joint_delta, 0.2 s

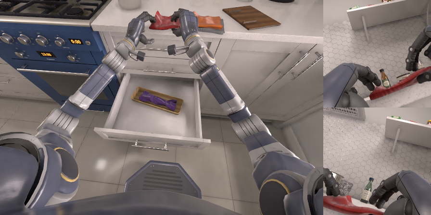R joints 17 54 -53 86 -18 -27 70, 688 11 454, 79 46 -40, 46 -3 89, 16, tips 15 31 124, 24 61 125, 6 62 125, -10 40 66, -22 39 60. L joints 42 56 -67 89 -2 -11 67, 683 107 425, 77 -49 -41, -47 0 -88, 60, tips 15 -9 124, 24 -85 125, 6 -85 125, -10 -40 67, -22 -40 60. Torso joints 333. Base. Head 6 57. Camera 103 7 703, 54 5 -84, 10 -100 0

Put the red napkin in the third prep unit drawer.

R500496501502497501500493t500504500i500496500m500497500r499500500l500500500 L500500500500500500500501t500500500i500501500m500500500r500500500l500500500 B500500500
